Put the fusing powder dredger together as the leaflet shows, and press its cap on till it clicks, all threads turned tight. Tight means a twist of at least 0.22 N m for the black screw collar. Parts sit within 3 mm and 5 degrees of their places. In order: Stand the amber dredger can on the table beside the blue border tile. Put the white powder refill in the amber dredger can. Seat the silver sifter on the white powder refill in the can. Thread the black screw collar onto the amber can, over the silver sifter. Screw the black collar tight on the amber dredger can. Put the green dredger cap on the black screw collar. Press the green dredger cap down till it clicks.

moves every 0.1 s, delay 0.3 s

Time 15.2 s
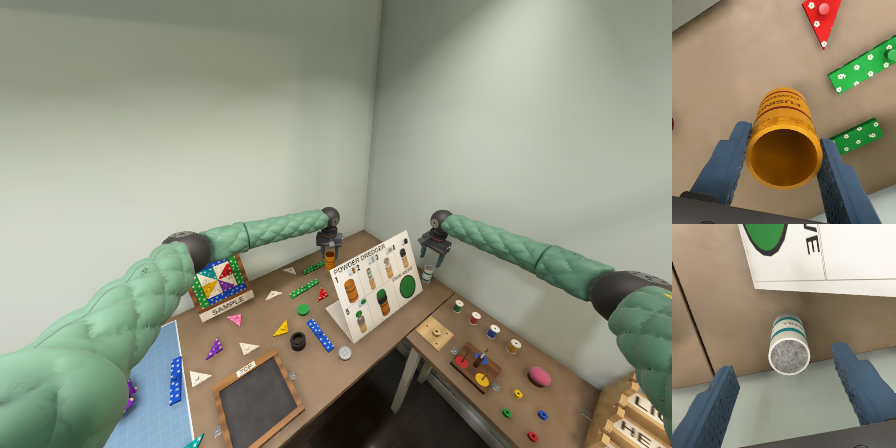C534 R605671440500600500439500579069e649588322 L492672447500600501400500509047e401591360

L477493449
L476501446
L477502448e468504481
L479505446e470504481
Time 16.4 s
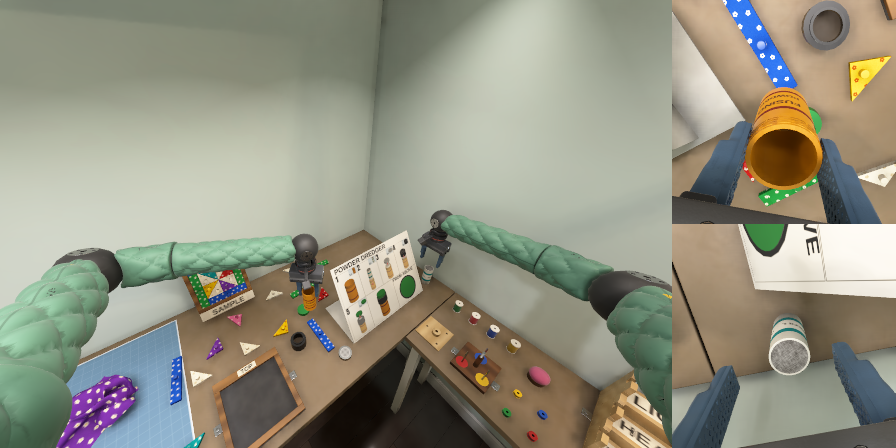C534 R605671441500600500439500579069e649589323 L476663385500600501400500509047e360588339

L512523451e507521497
L511528457e508523497
L510530462e509523497
L507525471e508518498
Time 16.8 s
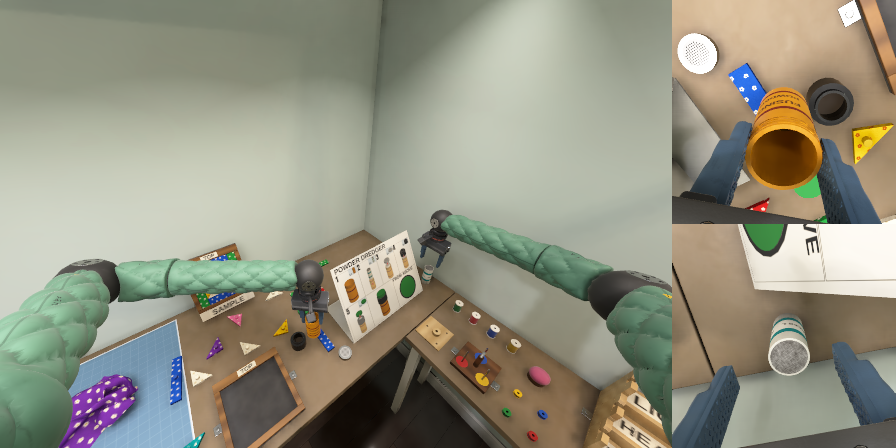C534 R605671441500600500439500579069e649589323 L481670363499600500400499509047e359594336

L504517482
L501509491
L500501497
hold
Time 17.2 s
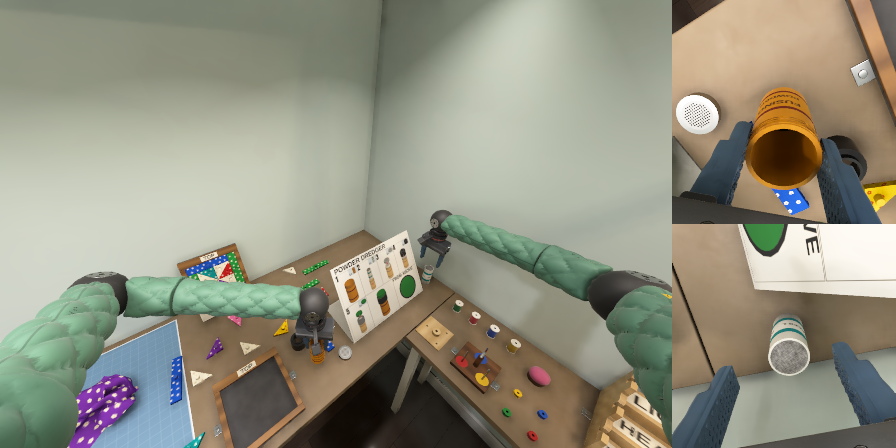C534 R605671441500600500439500579069e649589324 L485682349500600500400500509047e362603335

hold
R502505501500500500494 L499504499
R505514504500500500484 L499509499
R507524505 L500513500
R508529506500501500487e478514513 L500514500
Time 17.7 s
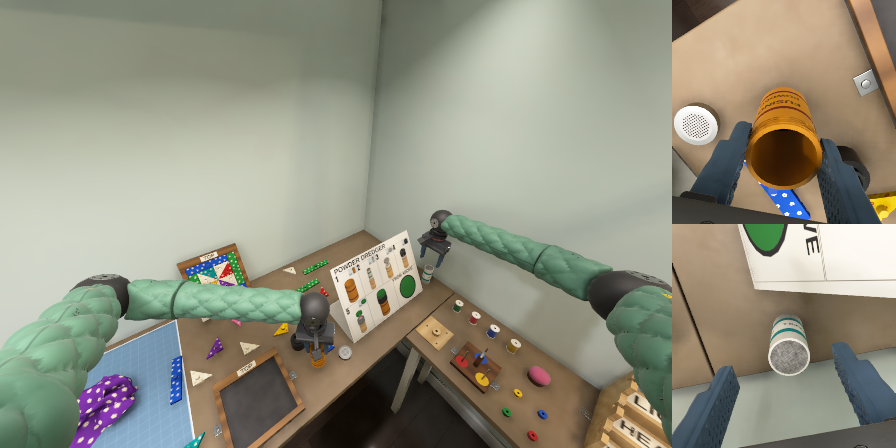C534 R605671441500600500439500579069e649589323 L485683348500600500400500509047e362605334

R505526504 L500511499
R502518501501500499500 L500507499
R500508499
L499500498
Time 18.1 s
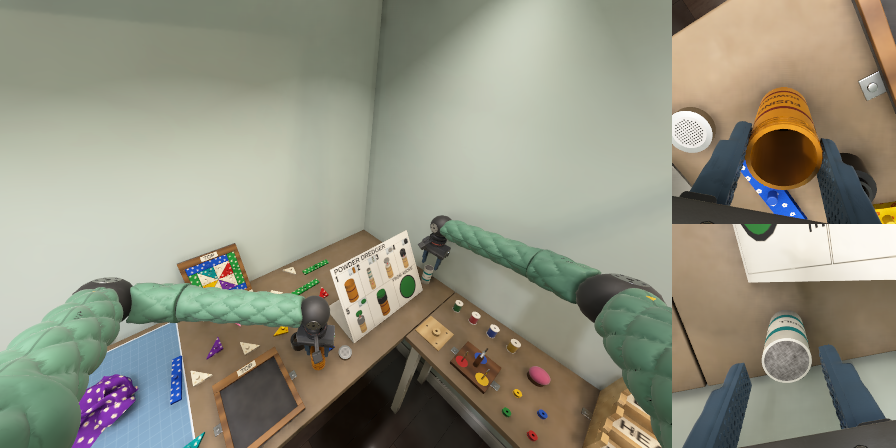C534 R608681443500600499439500579051e645593325 L485688349499600500400499509047e363607334

hold
R499498499500500500484
hold
hold
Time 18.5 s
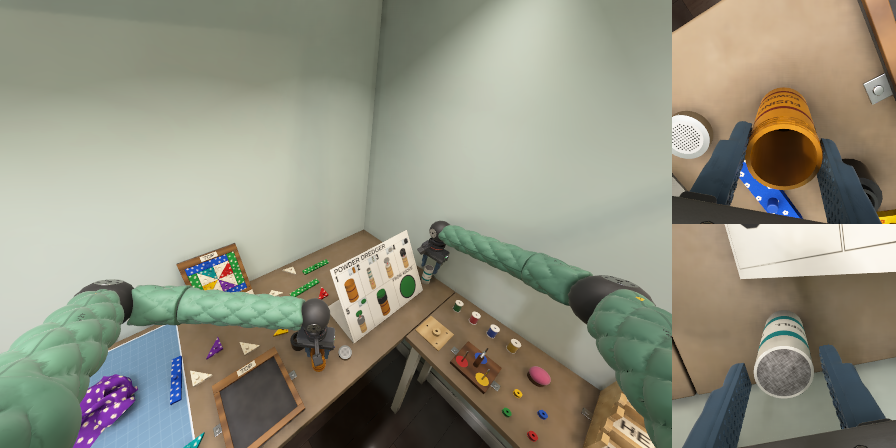C534 R609686444500600500439500580051e643595326 L485690348500600500400500509047e363608333

hold
hold
hold
hold
